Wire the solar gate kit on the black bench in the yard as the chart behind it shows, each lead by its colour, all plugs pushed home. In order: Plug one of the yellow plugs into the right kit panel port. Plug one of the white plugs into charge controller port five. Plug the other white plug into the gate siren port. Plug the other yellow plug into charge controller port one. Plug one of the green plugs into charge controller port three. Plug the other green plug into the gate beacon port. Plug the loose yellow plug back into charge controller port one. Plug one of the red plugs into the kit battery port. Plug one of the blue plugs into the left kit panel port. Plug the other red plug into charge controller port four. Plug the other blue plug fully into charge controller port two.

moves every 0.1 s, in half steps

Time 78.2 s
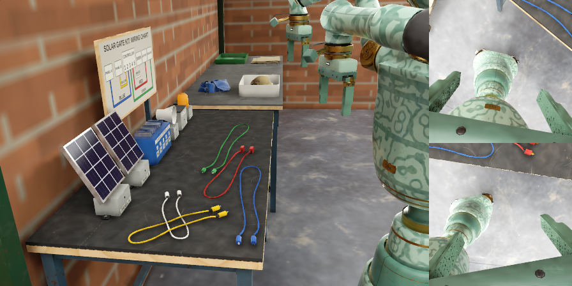C521 R574566591501600500479500598110e637505626 L577578490501600500479500598110e596525420

hold
hold
L503500503502498499500
L507500508505496496500e501500497
L511500515510492492500e501500497
R502498499 L515500520516488491500e502502493
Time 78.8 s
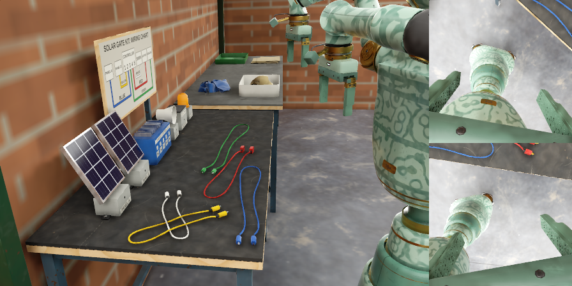C521 R574566591501600500479500598110e636505626 L579578492504600505475496597110e596525420

L521498527519484487500e503502491
L525496532522480484500e503506489
L530492539527476479500e504504488
L532486546529472474500e504506486
L534478552532466468500e502510487
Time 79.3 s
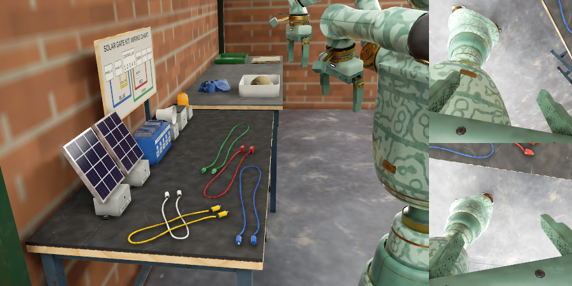C521 R574566591501600500479500598110e636505626 L586576502518594530453482586110e597526417

L534468558536460463500e504510482
L533458561538454456500e506508481
L527446563538448450500e507512477
L516432562539442441500e508512479
L504420562541438432500e508512479
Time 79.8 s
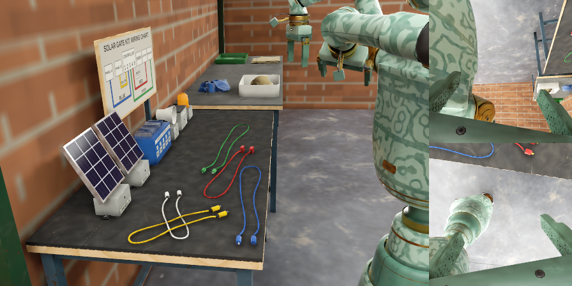C521 R574566591501600500479500598110e637505626 L592562518531565569413490548110e598528413

L487412555540436424500e509512476
L469406546539432415500e508516474
L447406532538430410500e510518472
L426410518540428403500e511514475
L405422500539428395500
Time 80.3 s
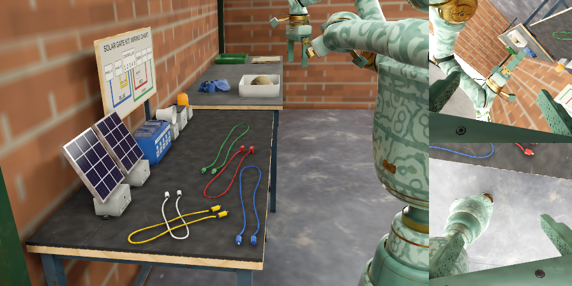C521 R574566591501600500479500598110e636505626 L579539528509517598419558497110e601530407

L391442481538428391500
L380462462539428388500
L374488445540428386500
L374514426541428388500
L380538405538426393500e517516473
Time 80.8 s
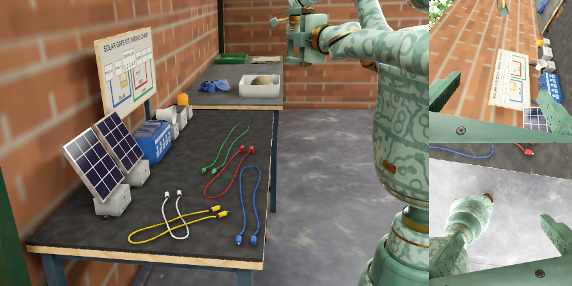C521 R574566591501600500479500598110e637505626 L547535514452503588511599503110e604533401

L383554376536422400500e523516467
L389562343532418412500e531516460
L404562311526416424500e538520456
L427562292520418434500e546518453
L454566284517422437500e550518454
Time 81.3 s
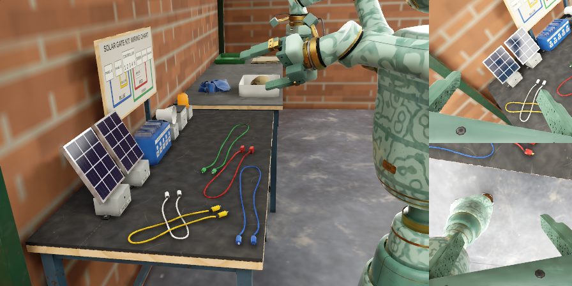C521 R574566591501600500479500598110e637505626 L523551468416535541554565554110e613538391

L487568294514430441500e553514457
L515570308514438441500e553514462
L539566329515446444500e553520463
L555560353514454447500e551518469
L563554378513464451500e546516474
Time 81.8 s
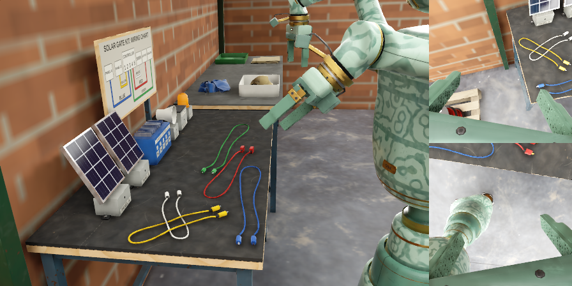C521 R574566591501600500479500598110e637505626 L531568423431572510543529585110e627543380

L569546395515470455500e542510480
L569538416512476460500e539508483
L564530433512480467500e534506487
L558524447511484471500e528510489
L551518458509488476500
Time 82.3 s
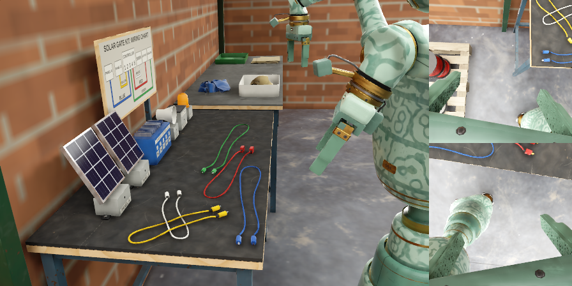C521 R574566591501600500479500598110e637505626 L548577405455589509531507595110e637546376

L542512467508492480500
L530508477506494485500
L520504485503496491500
L510502492
hold
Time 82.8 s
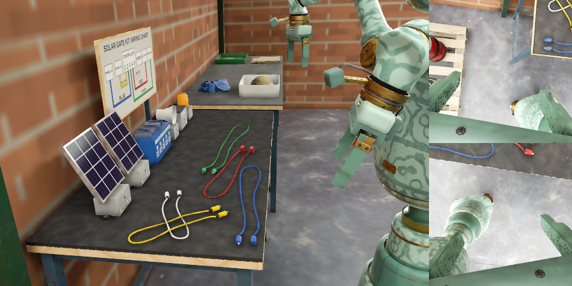C521 R574566591501600500479500598110e637505626 L554579400462592511528500596110e641547374

hold
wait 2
R497500505498500501500
R494500513495502504500
R490502520490504508500
R483504527487506511500
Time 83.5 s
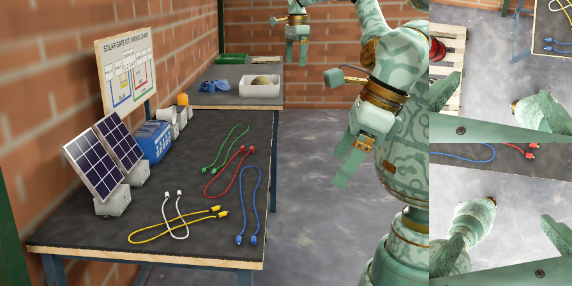C521 R572566593497600495481505598110e638508629 L553579400462592511528500596110e641547374

R479508532483506512500e511556541
R473514534481504513500e507572546
R467520534477502514500e500584546
R459528530477500514500e491590543
R454536519479498513500e479592539
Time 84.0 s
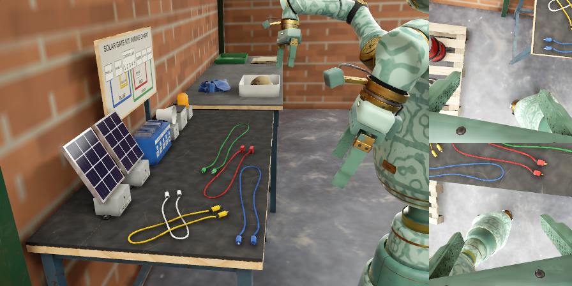C521 R563572602485596475482522596110e639527640 L554578400462592511528500596110e641547374

R446542507479494513500e464596531
R436542492481490513500e446596522
R429540477487486513500e430586511
R424536462492482513500e420572501
R424530449498478513500e415554492
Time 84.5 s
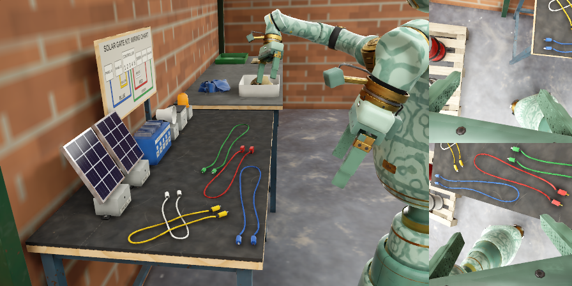C521 R545582596479589460467532589110e624551645 L553579400462592511528500596110e641547374

R426520440502478514500e412536481 L502500499
R428510435509478514500
R433498436513478515500e412514468
R436490439516478516500e422488467
R445482447518480515500e437468468
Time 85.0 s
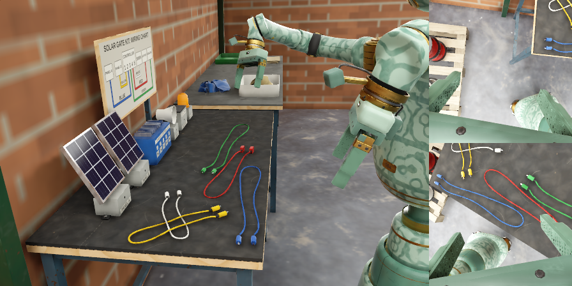C521 R527583580477591464446518582110e600556637 L554579400462592510528501596110e641546374

R454480456520484515500e448468469
R461478464518486515500e457470472
R470482474515490512500e469474476 Le501500502
R479484482511494509500e479480482
R486488490508496506500e490484489
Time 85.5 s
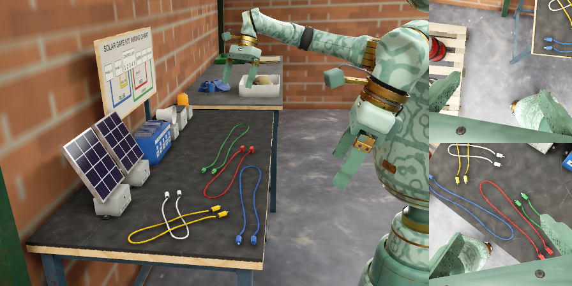C521 R518579572471592475436501577110e590548630 L554579400462592510528500596110e641546374

Re494494496
hold
hold
hold
hold
R499506498e498510501 L500506500e495516497
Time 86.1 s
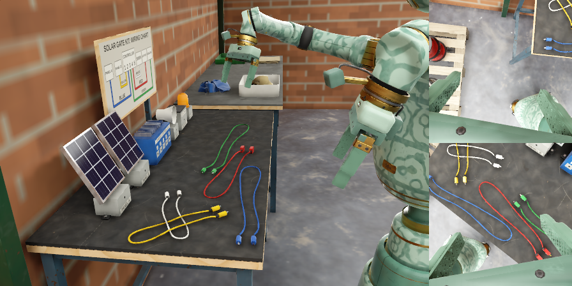C521 R518579572470592475436500577110e589547629 L554579400462592511528500596110e641546374

R500518500e494530500 L500518500502500499500e492536496
R500536500e492552501 L500536500e491556497
R498548501e490566501 L497548499e490568495
R497556499e490572501 L498556501e490572495
R500562500e492570503 L500562500e492568494
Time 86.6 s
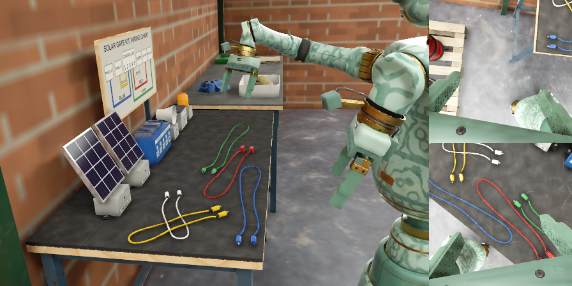C521 R517589572470592475436500577110e587561630 L553589400463592511528500596110e639561373

R503554501e492562503 L502554499e494560496
R503542501e492552503 L502542499e494552496
R502540499e492550503 L502540499e492552496
R502542499e492554503 L501542502e492554496
R502534499e492550501 L503536501e492550496
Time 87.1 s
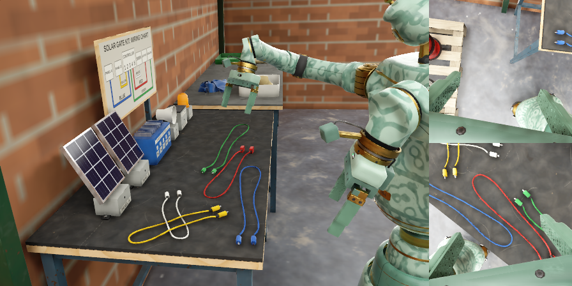C521 R518602572470592475436500577110e585576631 L553602400463592511528500596110e638576372

R503520501e492542501 L504520501e492542496
R504504501e496522501 L504504501
hold
hold
hold
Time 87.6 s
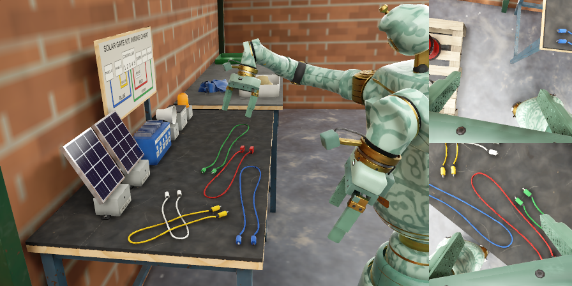C521 R518604572470592475436500577110e584581631 L554604400462592511528500596110e637581371

hold
hold
B502497498
B505492495
B509488491
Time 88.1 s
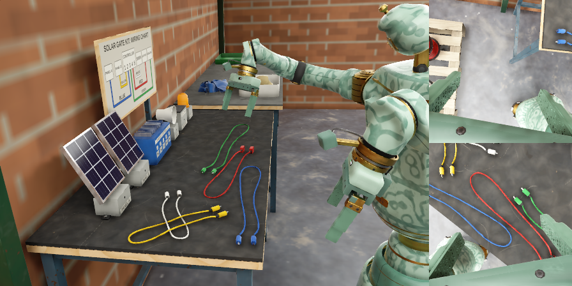C521 R518604574470592475436500577110e584581632 L552604402463592512529499596110e635581373

B511484488
B514480485
B516476483
R499500503 L499498503 B519472481
B521468478
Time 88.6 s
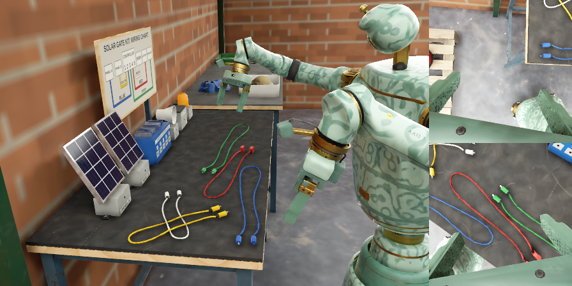C521 R511604592469592477441500581110e581581646 L536604418463592514534500594110e617581384

B523466476
B524464474
B525462473
B526460472
B527459472
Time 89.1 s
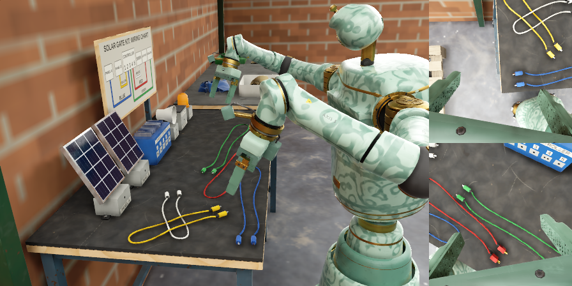C521 R503604623467592480449500586110e578581670 L511604447465592517543500590110e589581406

B527459471
B527459471
B527460472
B526462473
B524463474
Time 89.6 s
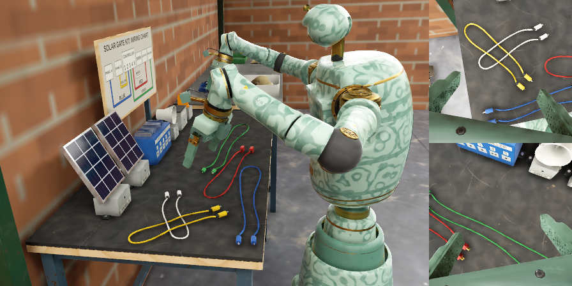C521 R498604657465592483458500591110e577581696 L488604482467592520552500585110e561581433

B523465476
B521468478
B519471479
B517475482
B515478485
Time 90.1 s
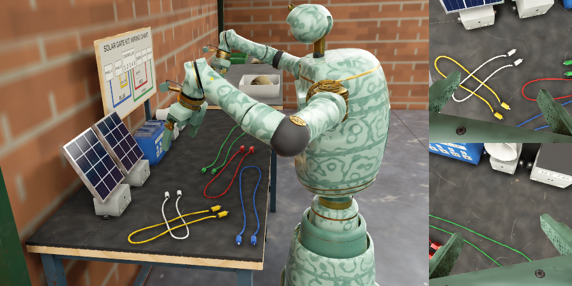C521 R497604684464592486466500594110e579581717 L473604510469592523559500581110e541581455

B512483488
B509487491
B506492494
B503496497
hold
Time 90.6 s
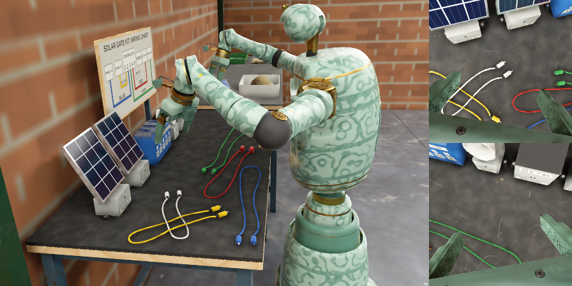C521 R497604694463592487468500595110e580581724 L467604521469592524561500579110e534581464

hold
E501500
E514504
E541510
E573518
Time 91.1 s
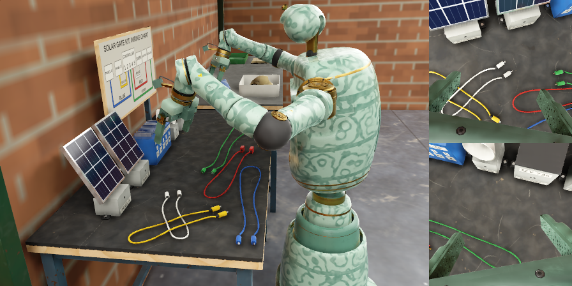C521 R497604694463592488468500595110e580581724 L467604521469592524561500579110e534581464

E596524
E599525
E580520
hold
hold
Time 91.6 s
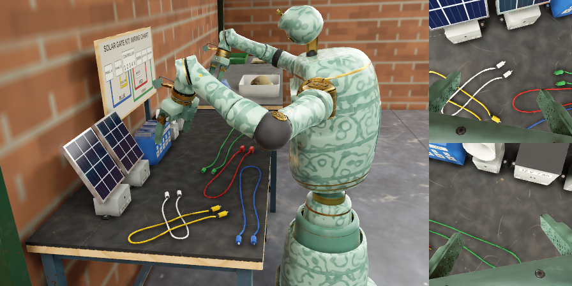C521 R497604694463592488468500595110e580581724 L467604521469592524561500579110e534581464

hold
hold
hold
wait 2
L517520491500530500460
L535544482498560498460
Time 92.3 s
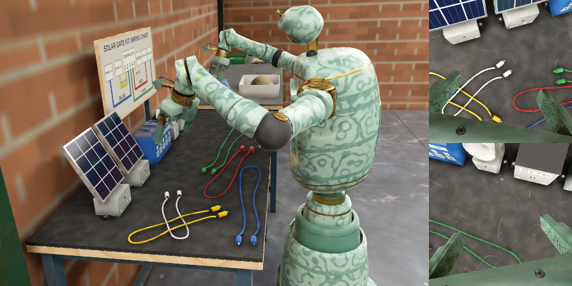C521 R497604694463592487468500595110e580581724 L468606520472592526567500574095e535582463

L548560473498582498460
L554566470498592500460
L556570470498598500472
L556570470496600501500
L556572472496600501500
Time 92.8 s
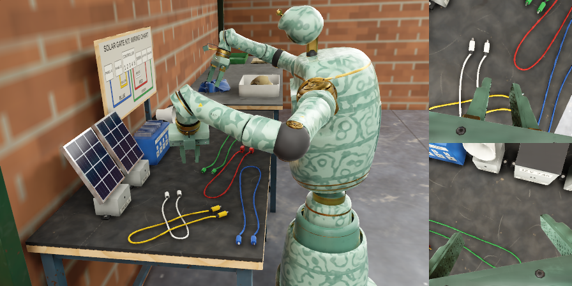C521 R497604694463592487468500595110e580581724 L482623513500593537600500500027e544586458

L556572472496600501500
L556574472496600501500
L552574475496594503500
L545572478498580502500
L536560484498562500500
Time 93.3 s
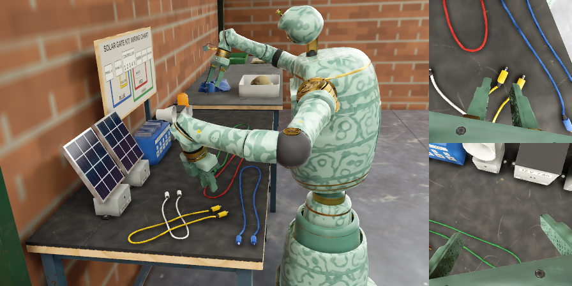C521 R497604694463592488468500595110e580581724 L496643506526594523565500424027e545591458

L521536490498536500500
L508512497
hold
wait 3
L500498500
hold
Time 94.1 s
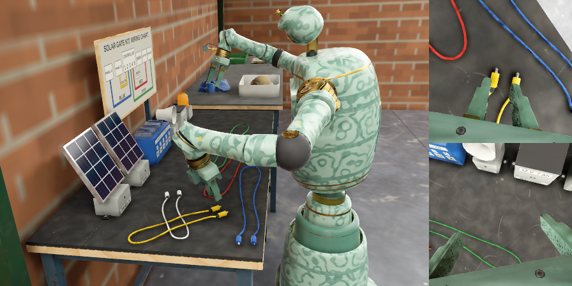C521 R497604694463592488468500595110e580581724 L499648505529594518553500415027e545592459

hold
L497518507
L496536511
L495544509
L497542505
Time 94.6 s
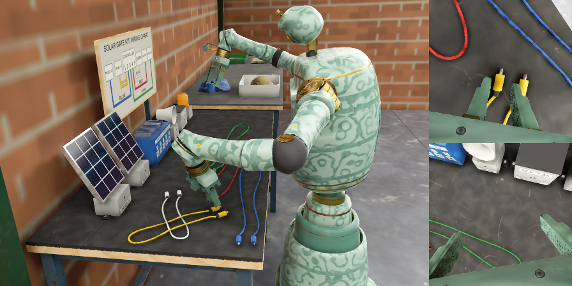C521 R497604694463592488468500595110e580581724 L498655506530594518553500415027e543595460

L500536502e496506503
L502528502
L500514500500502502500
hold
hold
hold
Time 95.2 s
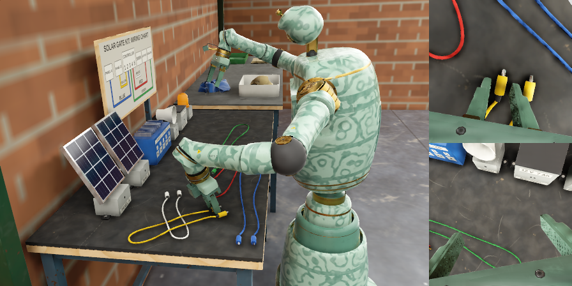C521 R497604694463592488468500595110e580581724 L498660507529594518552500414027e543596460

L502500500500500500472
hold
hold
hold
L498484498
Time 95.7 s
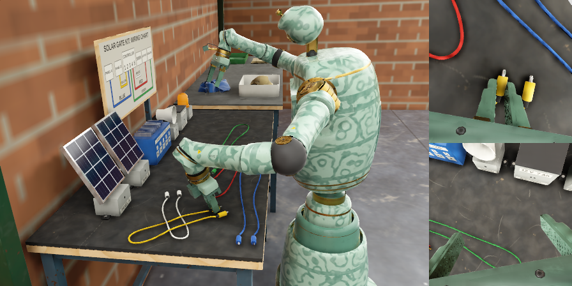C521 R497604694463592488468500595110e580581724 L498660507529594518552500414013e543596460

L495456497
L485434495500484500500
L469424495500458500500
L457432497500434498500
L451452498502418498500
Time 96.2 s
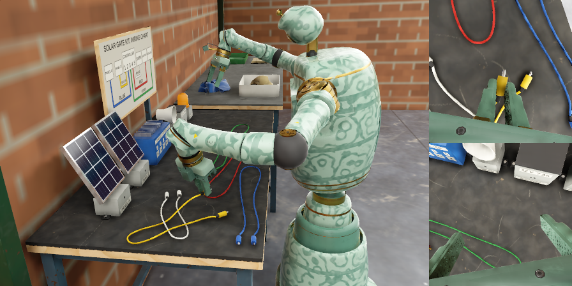C521 R497604694463592488468500595110e580581724 L490643506522594526578500438013e543591459

L449468501502408500500
L449472501500406500500
L449472501500406500500
L447476501500406500500
L448482503500408502500
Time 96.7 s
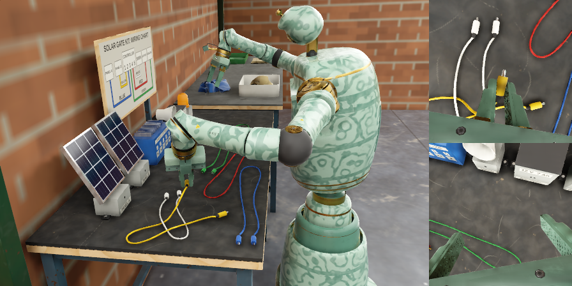C521 R497604694463592488468500595110e580581724 L476637506494594533598499519013e545589458

L448486503500406502500
L450488503500406500500
L448490503500406500500
L450494505500410500500
L452494504500414500500e467500518
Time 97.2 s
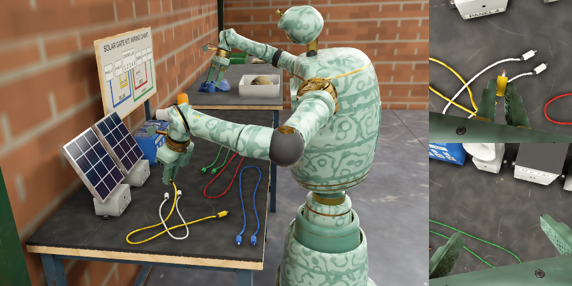C521 R497604694463592488468500595110e580581724 L463635507471594518551499586013e541590460

L460494503500426502500
L470494501500442502500
L482498501500462500500
L492498501
hold
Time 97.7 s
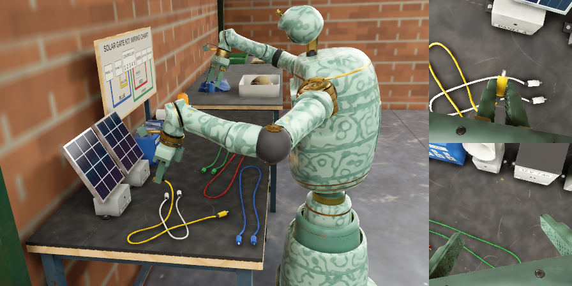C521 R497604694463592488468500595110e580581724 L457634507466594506516500599013e535590464

hold
hold
B500497500
B501488500
B501477500
B501466500
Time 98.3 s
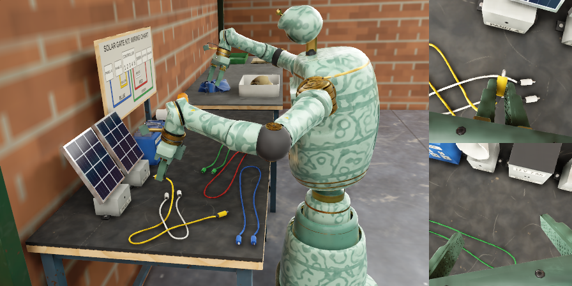C521 R497604700463592488468500595110e580581729 L457634514467594506517500599013e535590469

B502456500
B503448501
B503444501
B502443500
B502444500
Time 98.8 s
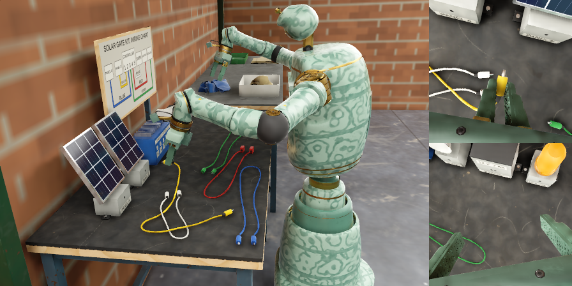C521 R501604728463592487468500595110e584581756 L461634542467594506517500599013e539590495

B502449501
B502455501
B502466500
B501478500
hold
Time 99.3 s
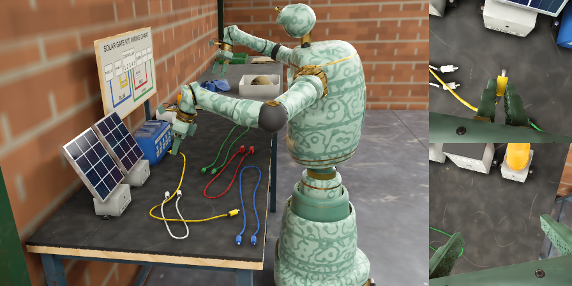C521 R503604747463592487468501595110e586581776 L464634560466594505516500599013e541590516

hold
hold
hold
hold
hold
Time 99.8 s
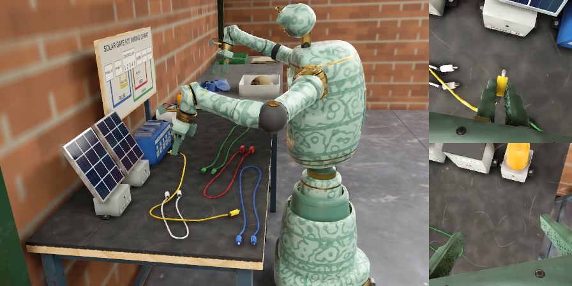C521 R503604746463592487468500595110e586581777 L464634559466594506516500599013e542590516

hold
L481516505
L459534511
L449554513
L449564513
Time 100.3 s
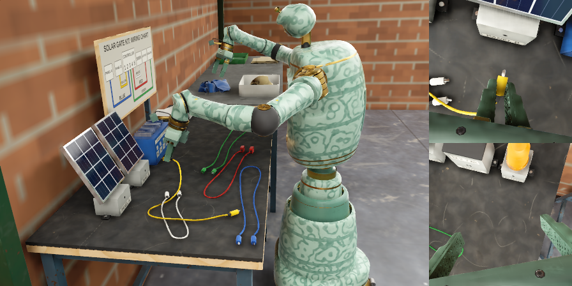C521 R503604746463592487468500595110e586581777 L455643561467594506516500599013e536593520

L457558509
L466546506
L482526503
hold
hold
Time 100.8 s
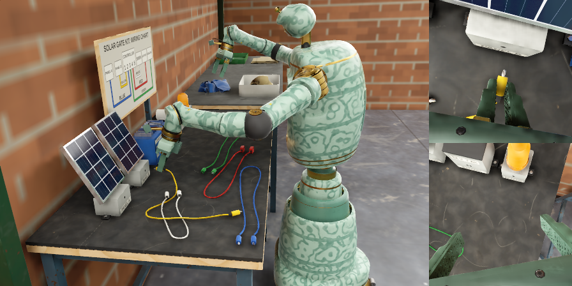C521 R503604746463592487468500595110e586581777 L450651562466594506516500599013e532598526

hold
L492500499
L483502497
L481502497
L481502497
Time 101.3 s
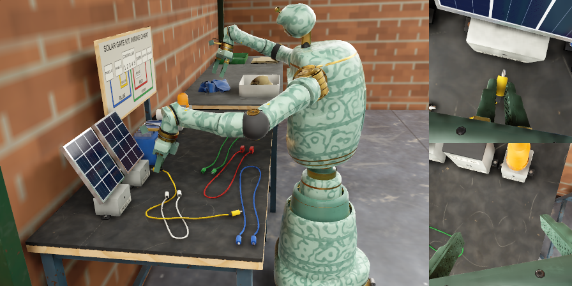C521 R503604746463592487468500595110e586581777 L446651562467594506517500599013e530598527

L481502497
L481502497
L486502498
L488500500
L488498500
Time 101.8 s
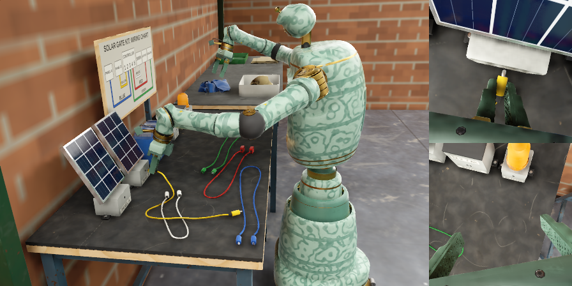C521 R503604746463592487468500595110e586581777 L442652562467594506516500599013e527599531

L486498502
L485498505
L482496503
L478498504
L476498504
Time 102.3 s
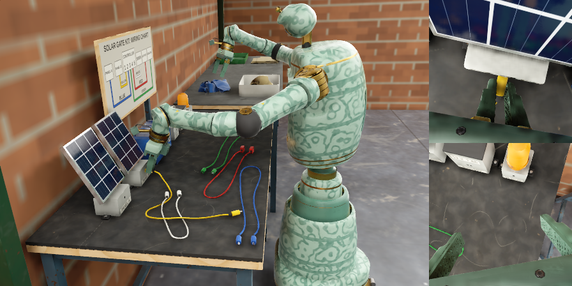C521 R503604746463592487468500595110e586581777 L439652562468595505517500599013e524599534

hold
L484498501
hold
hold
L494498499
L504498499
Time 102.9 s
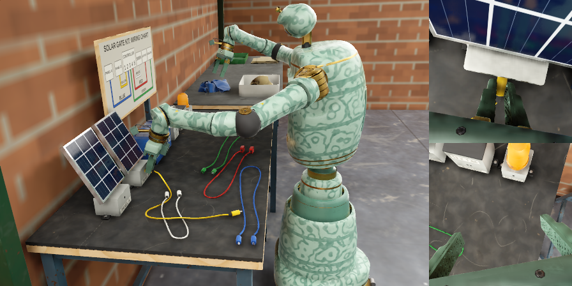C521 R503604746463592487468500595110e586581777 L439652562468595505517500599013e524599535

L504498499
hold
hold
hold
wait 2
L504496499500500500515
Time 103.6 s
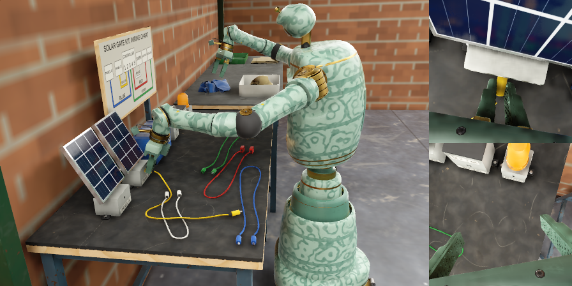C521 R503604746463592487468500595110e586581777 L439652562466594506516500599013e525600533

hold
hold
hold
hold
hold
L517470495500502500500
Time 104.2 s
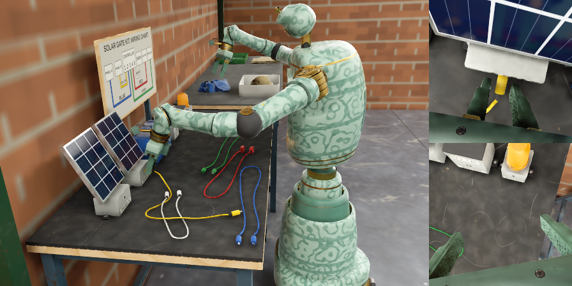C521 R503604746463592487468500595110e586581777 L440652562467594505516500599028e525599533

L536440488500508500500
L557436464500532500500
L571450439500560500500
L576466422500580500500
L579476415500590500500
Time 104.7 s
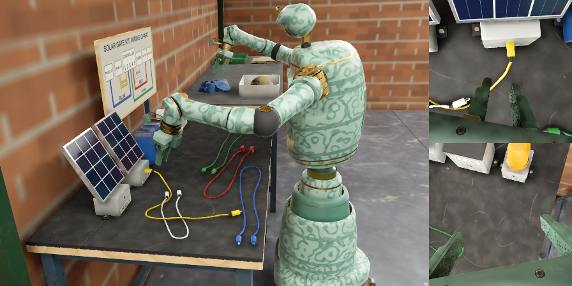C521 R503604746463592487468500595110e586581777 L454639551470594517552501586028e538594519

L580482413500594500500
L579486414500594500500
L577492414500592498500
L577500414500592498500
L577508416500594498500
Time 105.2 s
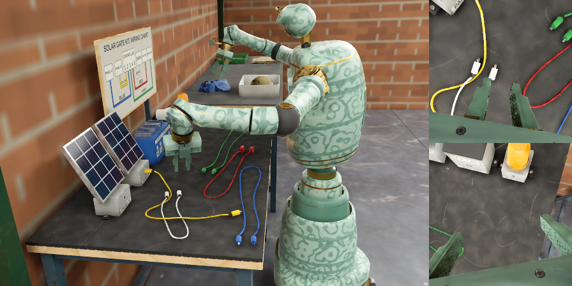C521 R503604746463592487468500595110e586581777 L474636529493594533598500518028e550590512

L579512415500594500500
L579516415500594500500
L579520415498592500500
L573528418498588500500
L570536423498586498500
